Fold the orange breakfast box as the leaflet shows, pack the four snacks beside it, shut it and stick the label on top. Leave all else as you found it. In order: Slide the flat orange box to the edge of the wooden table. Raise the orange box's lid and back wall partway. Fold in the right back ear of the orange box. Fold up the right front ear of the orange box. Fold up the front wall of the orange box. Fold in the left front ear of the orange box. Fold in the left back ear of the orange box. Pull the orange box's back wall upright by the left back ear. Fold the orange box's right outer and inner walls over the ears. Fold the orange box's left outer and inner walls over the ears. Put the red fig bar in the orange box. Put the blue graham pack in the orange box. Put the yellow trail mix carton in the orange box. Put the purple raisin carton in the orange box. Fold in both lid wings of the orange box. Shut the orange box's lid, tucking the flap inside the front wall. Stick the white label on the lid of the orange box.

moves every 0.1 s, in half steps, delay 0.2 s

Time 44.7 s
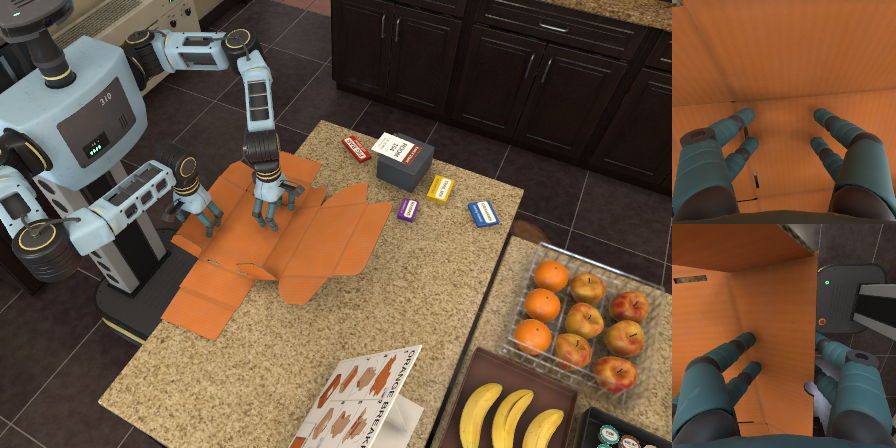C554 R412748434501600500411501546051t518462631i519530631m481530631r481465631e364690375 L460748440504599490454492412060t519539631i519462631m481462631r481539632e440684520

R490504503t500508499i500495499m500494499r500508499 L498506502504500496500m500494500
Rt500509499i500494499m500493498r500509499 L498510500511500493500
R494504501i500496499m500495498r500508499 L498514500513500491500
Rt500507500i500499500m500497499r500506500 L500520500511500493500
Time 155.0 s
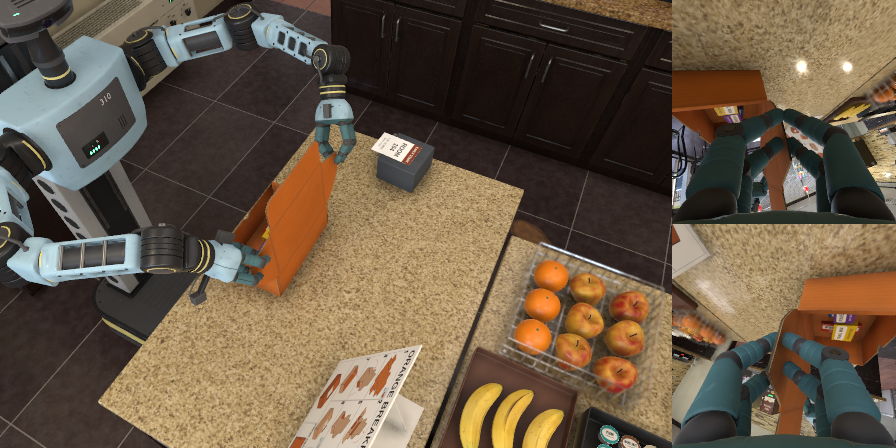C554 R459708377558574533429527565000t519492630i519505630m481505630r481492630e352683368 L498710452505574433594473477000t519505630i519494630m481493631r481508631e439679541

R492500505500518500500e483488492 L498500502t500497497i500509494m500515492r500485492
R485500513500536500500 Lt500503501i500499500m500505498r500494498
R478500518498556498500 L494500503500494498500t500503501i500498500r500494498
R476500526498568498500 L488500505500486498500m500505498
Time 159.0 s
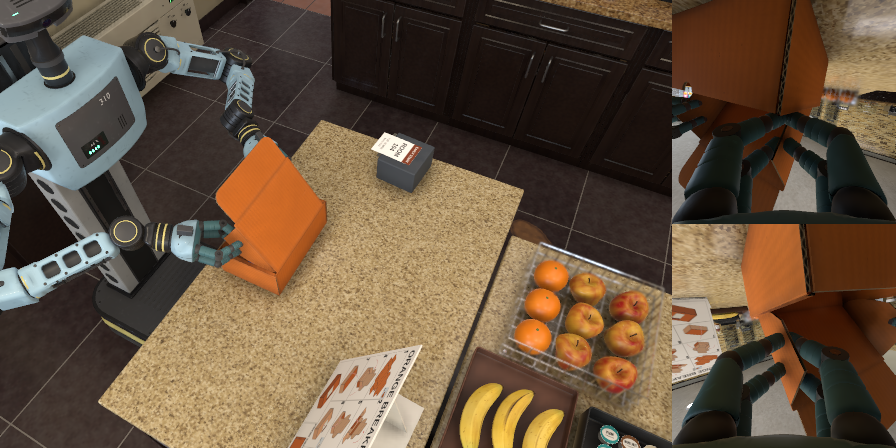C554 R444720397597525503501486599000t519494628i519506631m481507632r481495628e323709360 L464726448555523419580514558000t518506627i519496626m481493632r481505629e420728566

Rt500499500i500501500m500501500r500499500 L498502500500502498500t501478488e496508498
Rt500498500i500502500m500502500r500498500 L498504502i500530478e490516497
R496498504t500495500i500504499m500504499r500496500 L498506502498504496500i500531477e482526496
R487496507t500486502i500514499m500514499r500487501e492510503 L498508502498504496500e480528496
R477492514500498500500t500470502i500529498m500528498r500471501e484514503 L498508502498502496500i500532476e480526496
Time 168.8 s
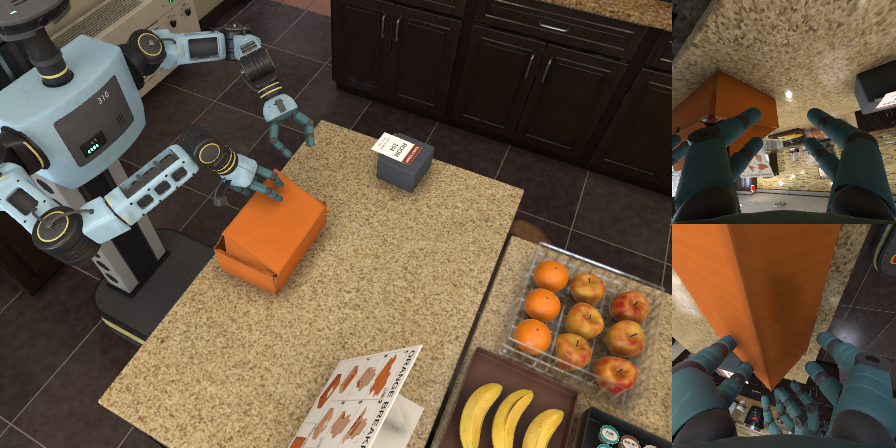C554 R453721440539588526414525544082t517443628i519542631m481532631r481456630e371692383 L475721474543570443588482544047t519532631i519468631m481468631r481532631e424712571

R506504497500500500500 L480506480490488517500
hold
hold
hold
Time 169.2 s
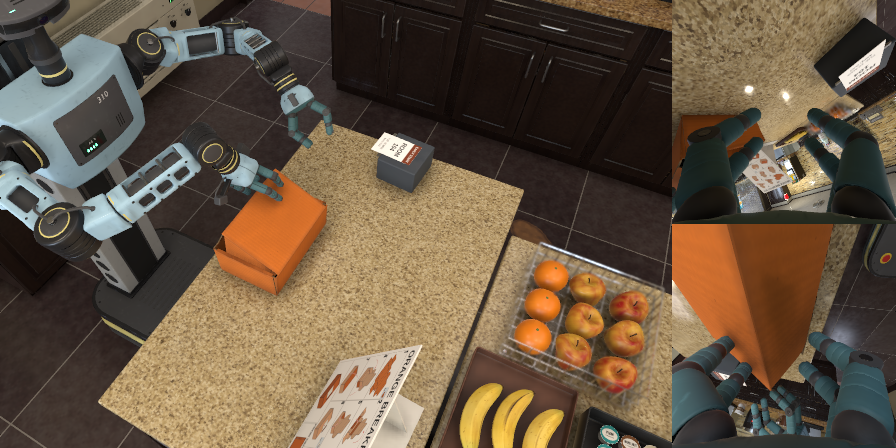C554 R453721440538589526414525544072t517445629i519533631m481524630r481457630e371691384 L483722480548569446588463531047t519532631i519468631m481468631r481532631e423709574

R494510503505500508500
R494510503
hold
hold
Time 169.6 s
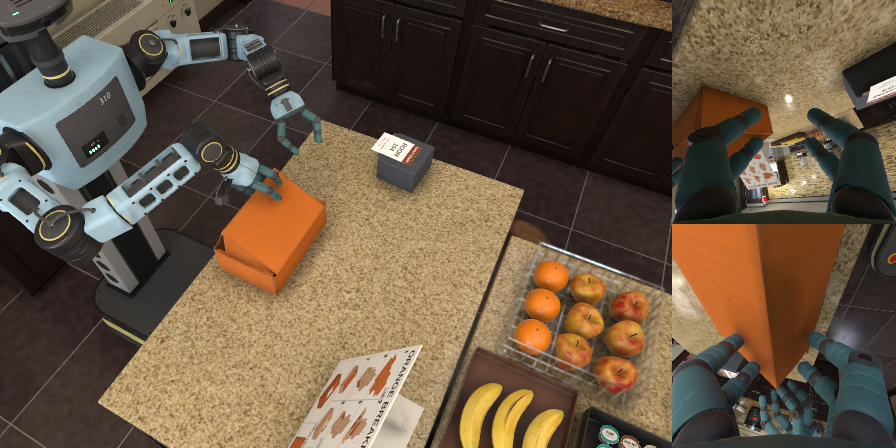C554 R454720439539588526414525544065t518451630i519532631m481523630r481464631e371691383 L478722476544572446589476539047t519532631i519468631m481468631r481532631e425711571

hold
R498504502500500500500
R502494500495500492500t501510501
R506484499491502485500
R508480497490502481500
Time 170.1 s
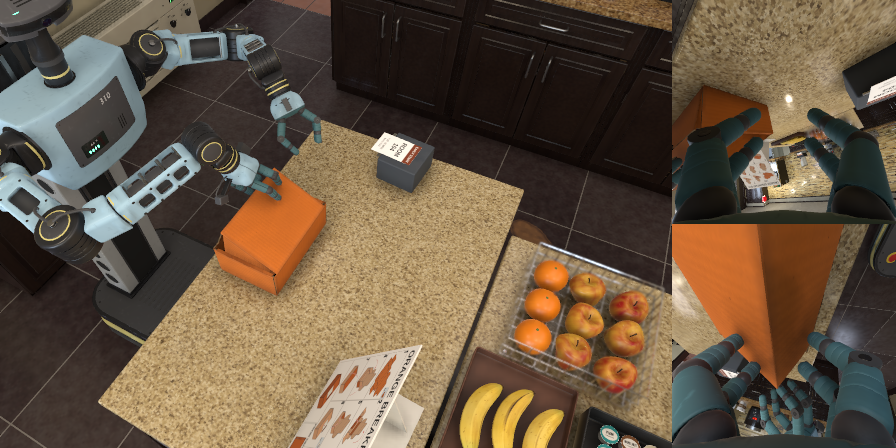C554 R454720439540588526414526544064t518452630i519532631m481523630r481466631e371690383 L478722476544572446589476539047t519532631i519468631m481468631r481532631e425711571

R515482493492502481500t500508500i500492499m500495499r500507499
R517494489491500483500t500507499m500494499r500507499
R517502487495500488500t500504500i500502501m500512502r500494501
R511506489497500492500i500504501
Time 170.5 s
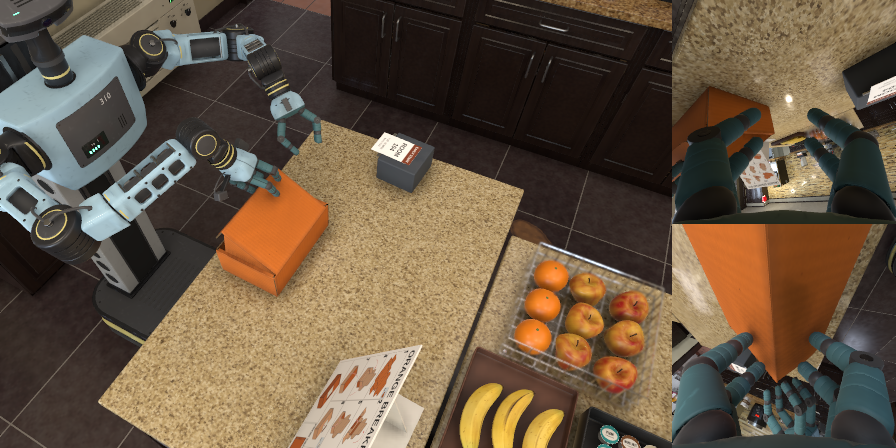C554 R456717439548585521417536543056t519461631i519534631m481523630r481471630e370689383 L478722476544572446589476539047t519532631i519468631m481468631r481532631e425711571

R505504494498500496500i500505501r500490501
Rm500507500r500495500
Ri500501500r500498500
R498498498
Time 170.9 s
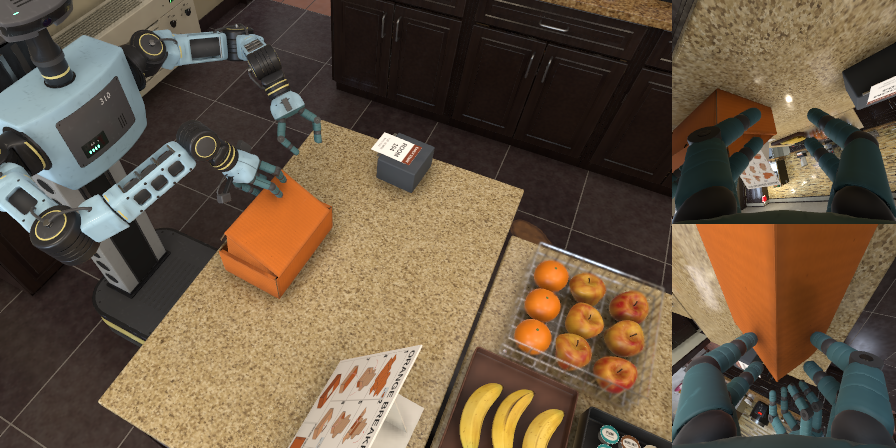C554 R458718437552583519419541542055t519465631i519536631m481533631r481466631e370689382 L478722476544572446589476539047t519532631i519468631m481468631r481532631e425711571

R498498496497500494500i500499500 L500500498
R500498496495500492500
R500498496i500498500 L500500496
Ri500497500
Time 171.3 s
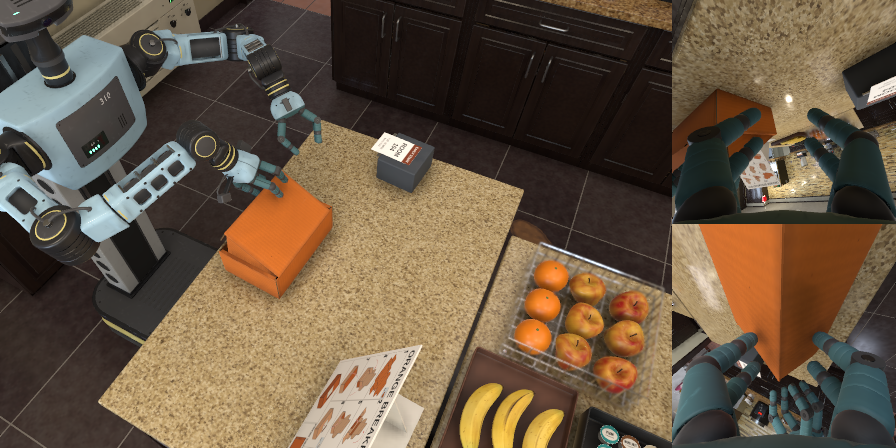C554 R459717437554582518420543542056t519465631i519538631m481535631r481465631e370689382 L478722476544572446589476539047t519532631i519468631m481468631r481532631e425711571

hold
Ri500497500
Ri500497500
Ri500496500
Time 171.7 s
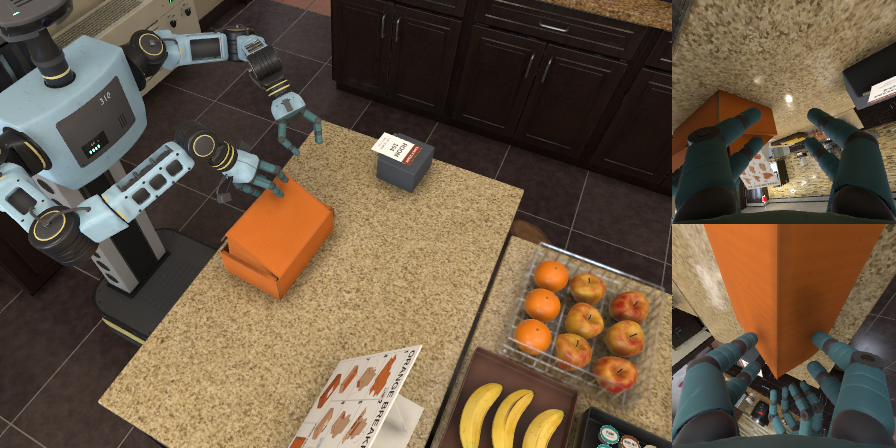C554 R459717437555582517421545541055t519465631i519537631m481535631r481465631e369689382 L479722476544572446589476539047t519532631i519468631m481468631r481532631e426711570

hold
L496498500
Ri500497499 L496498502
hold
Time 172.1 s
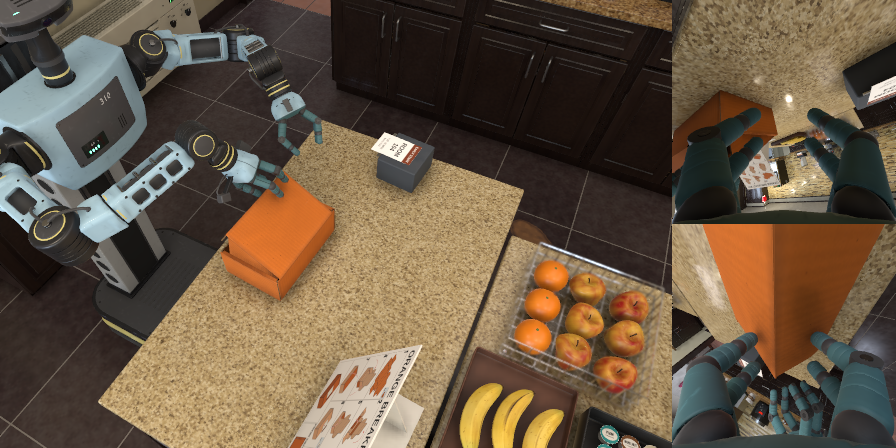C554 R459717437555582517421545541054t519465631i519535631m481535631r481465631e369689382 L479722476544572446589476539047t519532631i519468631m481468631r481532631e426711570

hold
Ri500498500
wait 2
L505492486509518491500t500499500i500502500m500502500r500498500
R498498498502504500500i500499500 L514484473516536479500t500493499i500511498m500511498r500489498
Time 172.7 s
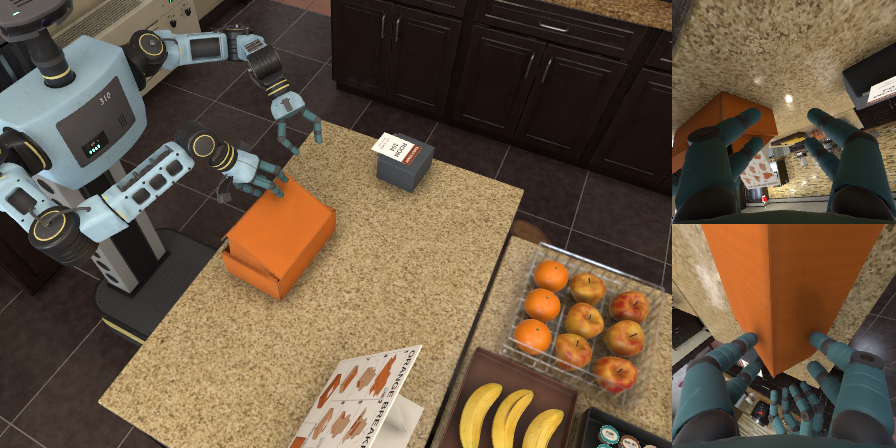C554 R459717437555582517421545541053t519465631i519534631m481535631r481465631e369689382 L478722476544572446589476539047t519532631i519468631m481468631r481532631e425711570

R500496498502506502500 L524476460525558468500t500497500i500503500m500503500r500497500
R500496498502506502500 L530470450530572460500t500491498i500513497m500513497r500487497
R500494498502506502500 L535466445534580455500t500501501i500498501m500498501r500502501
R500494498502506502500i500499501 L537466443534582453500m500497501
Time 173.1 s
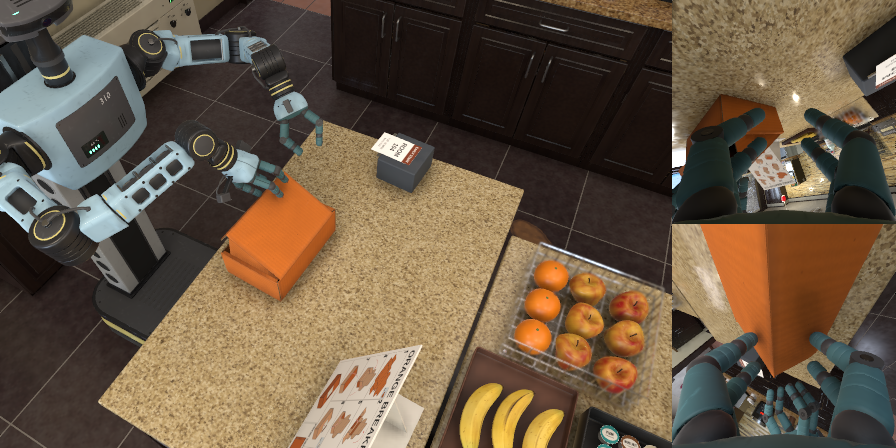C554 R459717437555582516421544543053t519465631i519535631m481535631r481465631e370689382 L481719472540572443591462516038t519528631i519474631m481474630r481526630e430711564

R498494498502506502500 L535464443534582453500t500504501i500494501
L535466441534584453500
R498498500500504500500 L533468439534584451500
R498498500500502500500 L530472430530584450500
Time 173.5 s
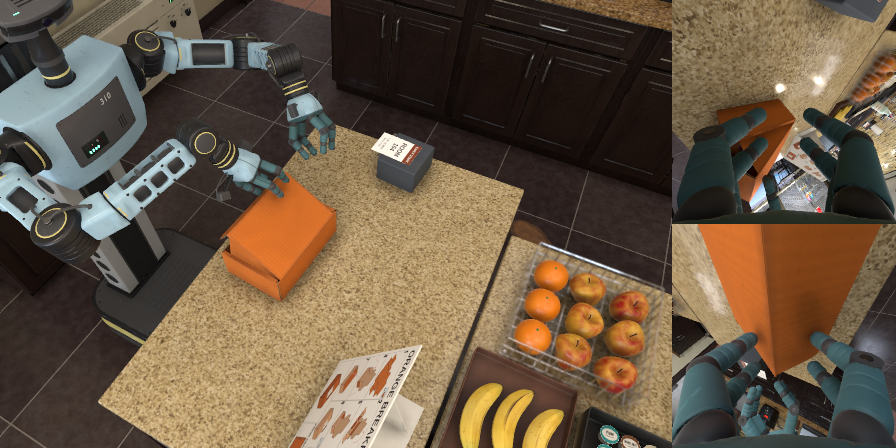C554 R459716437554583515422543546054t519465631i519535631m481535631r481465631e370688383 L487715463532574441578444472038t519528631i519473631m481473631r481527631e435709554

L523482420526584450500
R498500500 L516494407524586452500
Ri500498499 L511502397522588452500
L508508390518586451500
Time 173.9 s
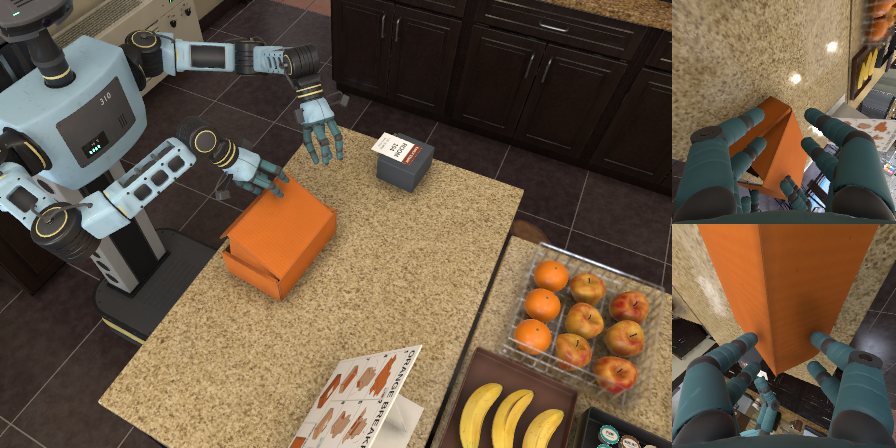C554 R459716437554583514423542547054t519465631i519535632m481535631r481465631e370688383 L493710452524578442537437431041t519529631i519472631m481472631r481528631e439703539

L502516390516582455500
L497524397514572459500
L490538411511554469500
L484550428506534480500
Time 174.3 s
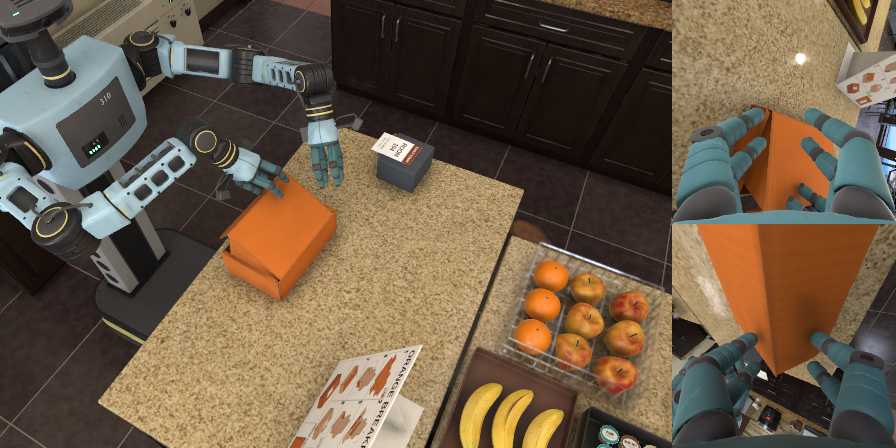C554 R460716437554583514423542547054t519465631i519535631m481535631r481465631e371688383 L495712435515580442482444419041t519529631i519472631m481472631r481528631e439696520

L482556452503516490500
L485554471
R500498500i500498500 L489540487
R502498498 L494526495500500498500
